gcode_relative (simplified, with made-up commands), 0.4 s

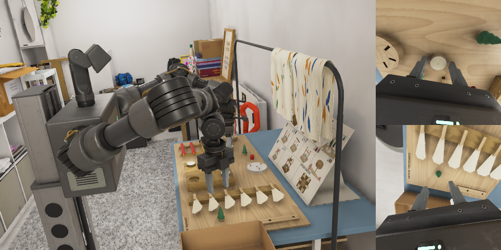R 467 -238 881, 0 0 -100, 89 46 0, 50. L 618 330 771, 0 0 -100, -25 -97 0, 55. Base. Camera 349 -1137 1407, 5 95 -32, 99 -8 -11

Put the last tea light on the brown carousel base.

T2 G91 G1 X0.5 Y0.2 Z0.3 A0.0 B0.0 C0.0 S32.9
